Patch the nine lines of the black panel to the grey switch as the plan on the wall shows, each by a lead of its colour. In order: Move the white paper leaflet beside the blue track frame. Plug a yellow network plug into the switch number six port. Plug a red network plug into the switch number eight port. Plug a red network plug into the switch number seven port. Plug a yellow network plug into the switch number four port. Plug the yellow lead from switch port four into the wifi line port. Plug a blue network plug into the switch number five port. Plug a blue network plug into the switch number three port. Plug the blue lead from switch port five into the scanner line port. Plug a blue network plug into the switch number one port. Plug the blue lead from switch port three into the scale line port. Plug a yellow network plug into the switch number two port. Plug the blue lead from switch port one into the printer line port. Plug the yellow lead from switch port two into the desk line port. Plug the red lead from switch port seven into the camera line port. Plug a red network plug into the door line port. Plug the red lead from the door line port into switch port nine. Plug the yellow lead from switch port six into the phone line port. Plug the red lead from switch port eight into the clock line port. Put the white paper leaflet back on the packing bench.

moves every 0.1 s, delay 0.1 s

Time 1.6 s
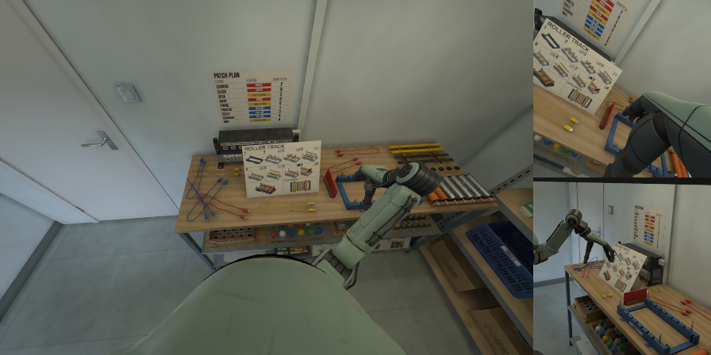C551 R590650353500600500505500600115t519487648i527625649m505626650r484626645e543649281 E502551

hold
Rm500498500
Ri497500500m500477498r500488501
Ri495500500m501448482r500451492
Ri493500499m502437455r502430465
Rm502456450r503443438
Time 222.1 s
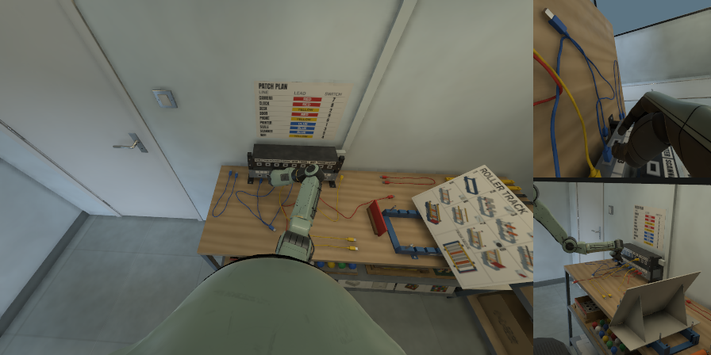C551 R509695404484575564402495482007t519537649i521574650m508553590r486548580e518650297 E502551

R473468493487505500500t501494500i499507500
R471463490486506499500
R471462489486507500500
R473465490487506500500
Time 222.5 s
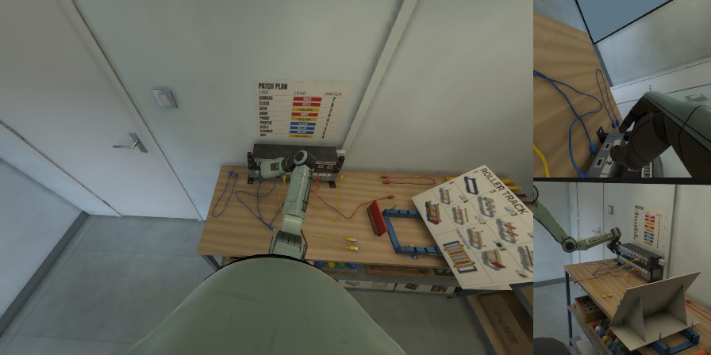C551 R498681400490586550401493491016t520532649i520580650m508553590r486548580e513650297 E502551

R479474493490505500500
R486483495493503500500
R493491497
hold
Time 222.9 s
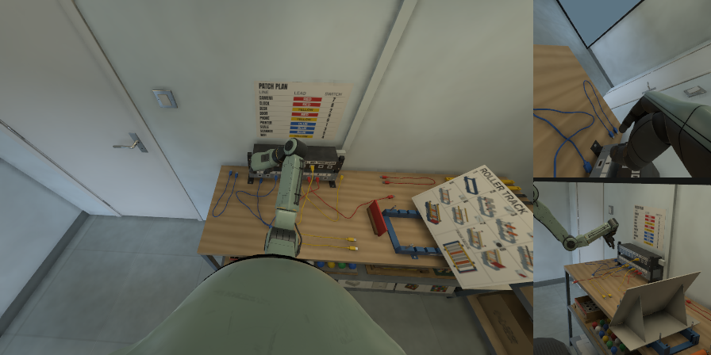C551 R490671396493592538400493499016t520531649i520581650m508553590r486548580e509649301 E502551

R500500500
hold
hold
R500504500e500504500
R500511500e500510500
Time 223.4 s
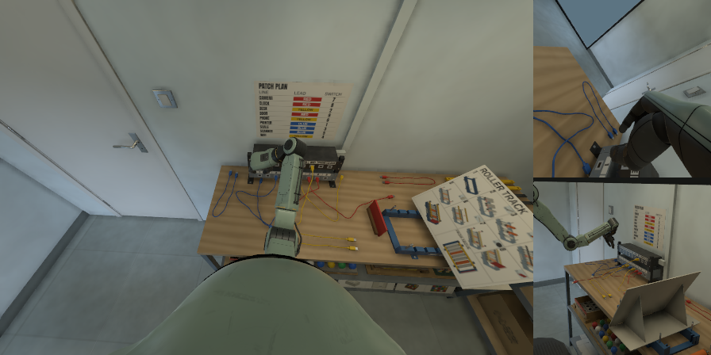C551 R490671397493592538400492499016t520531649i520581650m508553590r486548580e509649301 E502551

R500518500e500517500
R500523500e500521499
R500526500e500522499
R500523500e500521500
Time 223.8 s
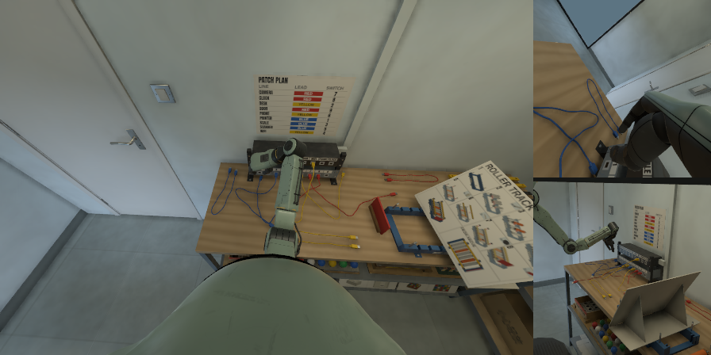C551 R489672396492592538400492499016t520531649i520581650m508553590r486548580e509648301 E502551

R500520500500501500500e500520500
R500518500e500519501
R500519500500500500500e500519501
R500518500e500519501
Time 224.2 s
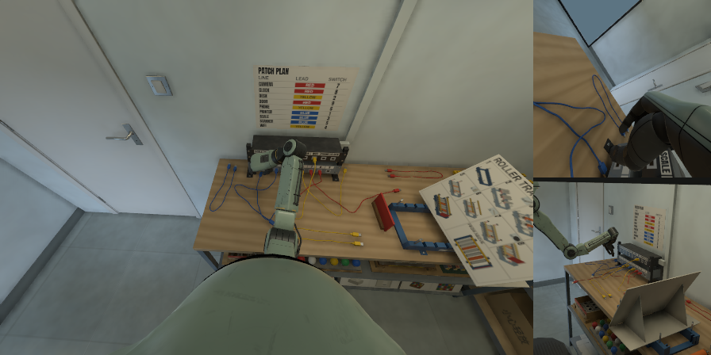C551 R490673397493592538400492499016t520531649i520581650m508553590r486548580e509648300 E502551

R500518500e500519501
R500519500e500520500
R500519500e500520500
R500515500e500519502
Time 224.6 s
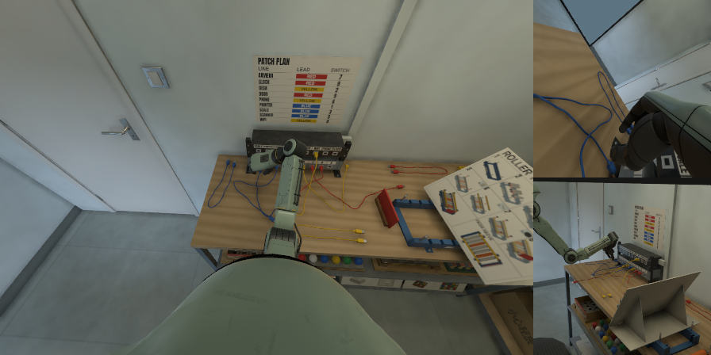C551 R490672396493592538400492499016t520531649i520581650m508553590r486548580e509648301 E502551

R500508500e500513502
hold
hold
hold
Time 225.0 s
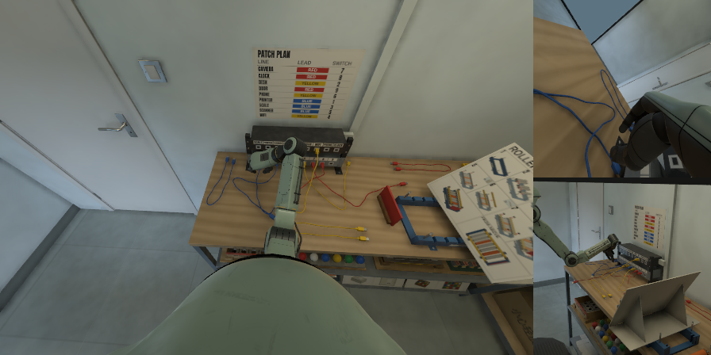C551 R490670397493592538400492499016t520531649i520581650m508553590r486548580e509649301 E502551

hold
R500499500
R500492501499503500500
R499486502498507501500
R498486502497511501500
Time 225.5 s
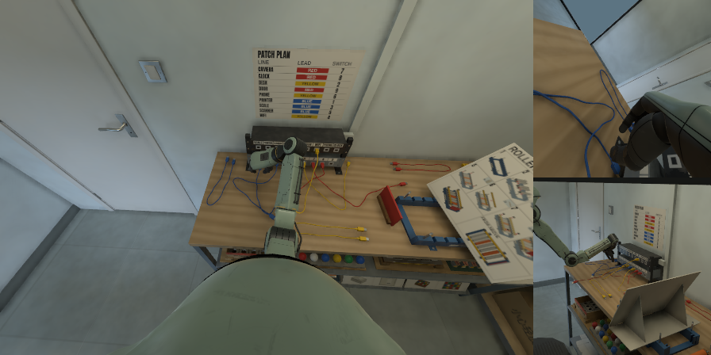C551 R490669397493592538400492501016t520531649i520581650m508553590r486548580e509648301 E502551

R497489503496514502500
R497493503496517503500
R497495503496518503500
R497496504497518503500
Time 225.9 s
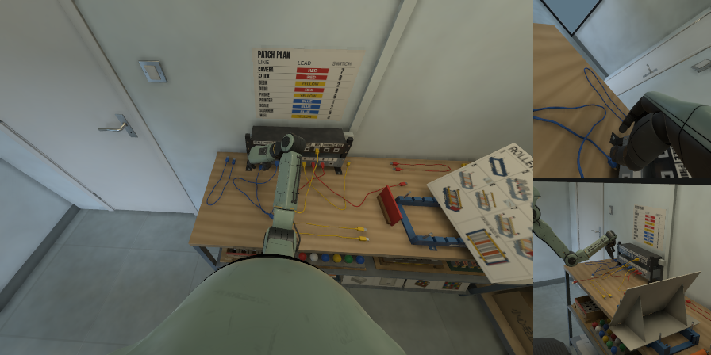C551 R489664398498594533403490522016t520531649i520581650m508553590r486548580e508649301 E502551

R497496504497518504500
R497497503497518504500
R497497503497517504500
R497497503498517504500
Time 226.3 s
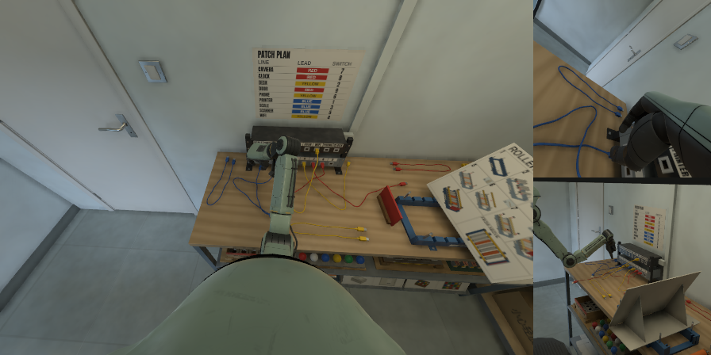C551 R488663399501596528414487549016t520531649i520581650m508553590r486548580e505651298 E502551

R497497503498518504500
R497496502498518505500
R497495502498518505500
R498496502497518504500
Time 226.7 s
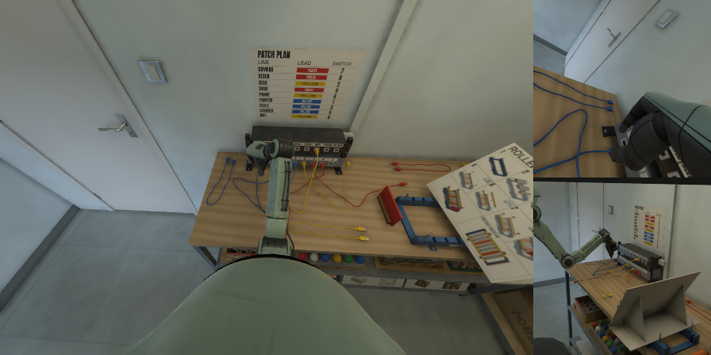C551 R486661400501597524431483571016t520531649i520581650m508553590r486548580e503653295 E502551

R498496502497518504500
R498497501498517504500
R498497501498518504500
R498497501498518504500
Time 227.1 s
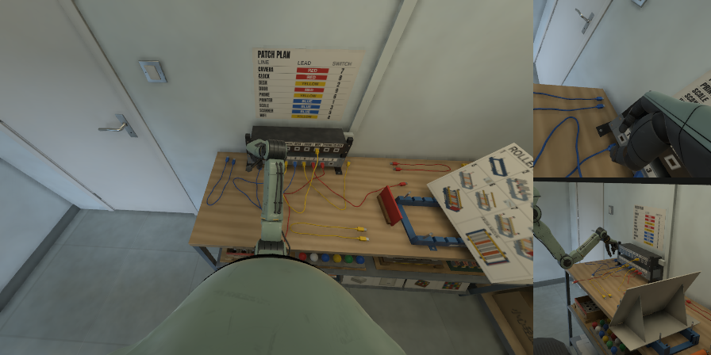C551 R486659401500598519454483587016t520531649i520581650m508553590r486548580e500654293 E502551

R499497501498518504500
R499498501498517505500
R499498501499517505500
R498499501499518505500
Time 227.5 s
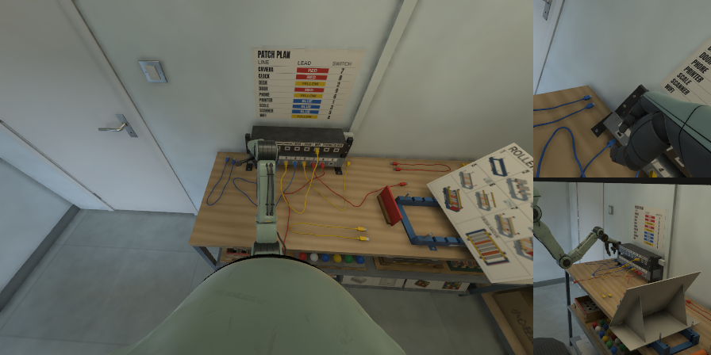C551 R485658401498599516481484597016t520531649i520581650m508553590r486548580e497655292 E502551

R498499501499518505500
R499499501500518505500
R500499501500518505500
R500500501501517505500
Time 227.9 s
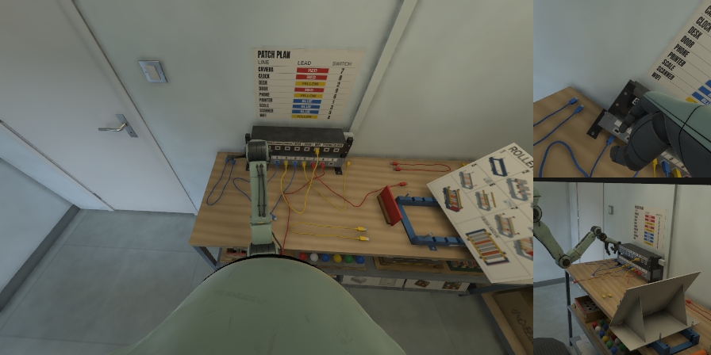C551 R484658402494598516510484598016t520531649i520581650m508553590r486548580e494655292 E502551

R499500502501517505500
R499501502501518505500
R499502502502518505500
R500503503502518505500
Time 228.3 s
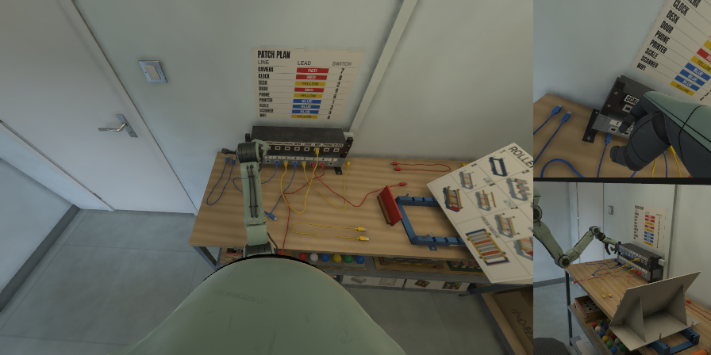C551 R484658403491598520537485591016t520531649i520581650m508553590r486548580e491655291 E502551

R500504503502517505500
R500504504503517505500
R499505504503518504500
R499506503503518504500
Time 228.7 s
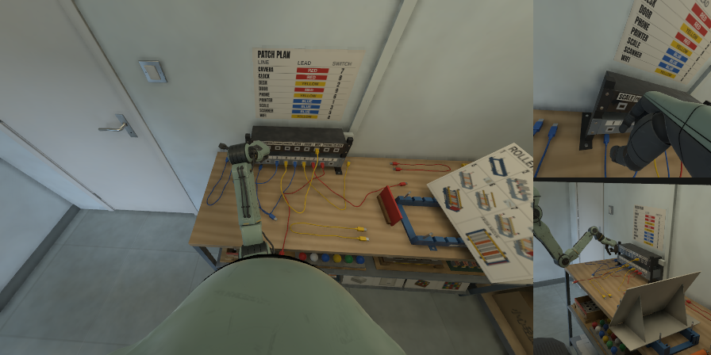C551 R484659404489596526562486577016t520531649i520581650m508553590r486548580e488655291 E502551

R498507503503518504500
R498506503503518505500
R498506503503517505500
R499506502503517504500
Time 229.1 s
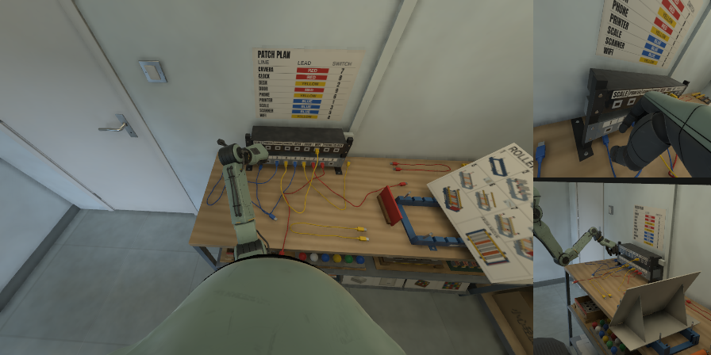C551 R483662406491594534582488556016t520531649i520581650m508553590r486548580e485654293 E502551

R498506501504518504500
R498505500504518505500
R498504500504517505500
R499505500504517504500
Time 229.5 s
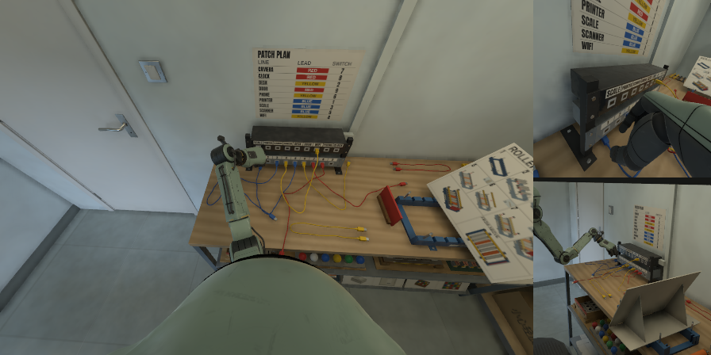C551 R483664407494591541594492532016t520531649i520581650m508553590r486548580e482652295 E502551

R499506499504517504500
R498506498505518504500
R498507497505517503500
R499511497505515502500
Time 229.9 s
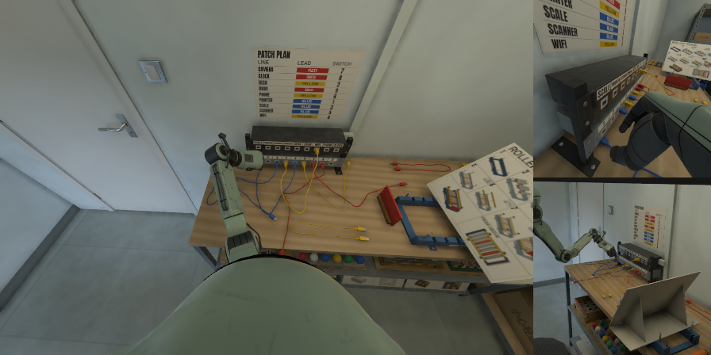C551 R482667407500587549600497505016t520531649i520581650m508553590r486548580e478650297 E502551

R500514497504513502500
R500517498503509501500
R500517498502505500500
R500511499
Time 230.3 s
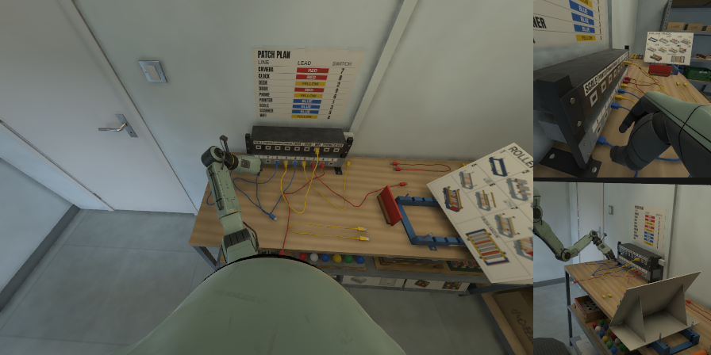C551 R482672406508584554599500485016t520531649i520581650m508553590r486548580e476649298 E502551

hold
hold
hold
R506505506502501500500t500502500i500499500
R511512513504502500500t500504500i500497500
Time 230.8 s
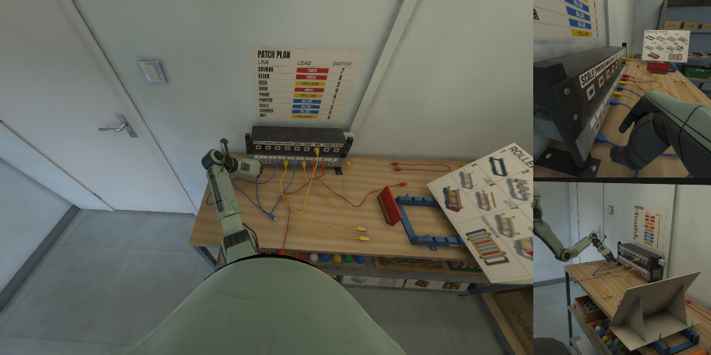C551 R482675406509584554599500484016t520531649i520581650m508553590r486548580e476649298 E502551

R514518518506502499500t501514497i502488497m500500497r500500498
R513521520508502498500t500501500i500498500m499500500r500500501
R509520518506501499500m500500501r500500501
R505516514504501500500r500500501
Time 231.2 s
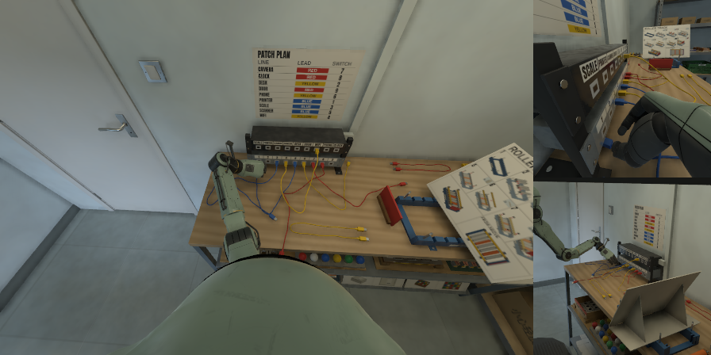C551 R488682413512579561598500481004t520540647i521573649m508553588r486548579e478648300 E502551

R503511510
R502509507i500501500
R501505504
hold
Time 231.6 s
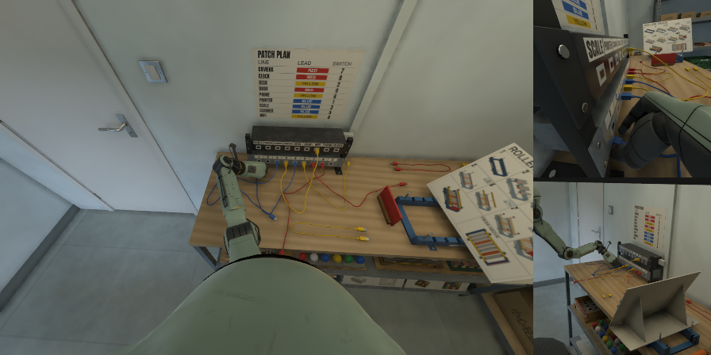C551 R490688418513576563598500480012t520534649i520578650m508553590r486548580e478645303 E502551

hold
R500501500503500499500
R500502500505501499500
R500502500504501499500
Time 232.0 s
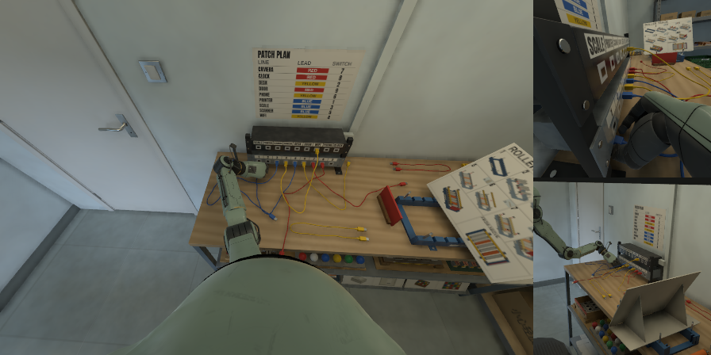C551 R490688419513575565598500480012t520534649i521578650m508553590r486548580e478646303 E502551

R500503501503501499500t499500500
hold
hold
hold
